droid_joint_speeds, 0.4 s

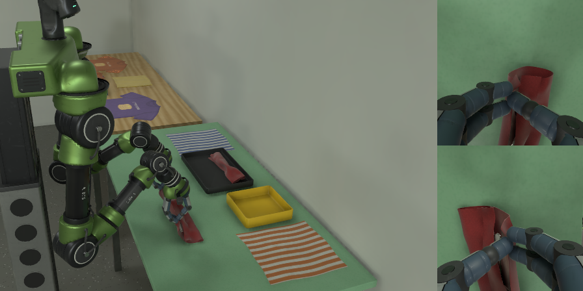R joints -27 -16 141 -18 -89 -157, 359 -115 99, 0 0 -100, -100 2 0, 0, tips 0 -6 143, 12 5 144, -12 5 144. L joints -28 -16 141 -20 -90 -154, 356 118 99, -1 0 -100, 100 8 -1, 0, tips 0 6 142, 12 -6 144, -12 -6 144. Torso joints 637. Base. Camera 19 -1424 1014, 31 85 -43, 94 -33 3

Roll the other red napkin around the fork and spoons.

[0.09, 0.17, -0.07, 0.05, -0.08, -0.10, 1.00, 0.000, 0.000, 0.000, 0.000, 0.000, 0.000, 0.000, 0.000, 0.000, 0.09, 0.17, -0.07, 0.05, -0.07, -0.10, 1.00, 0.000, 0.000, 0.000, 0.000, 0.000, 0.000, 0.000, 0.000, 0.000, 0.000, 0.000, 0.000, 0.000]
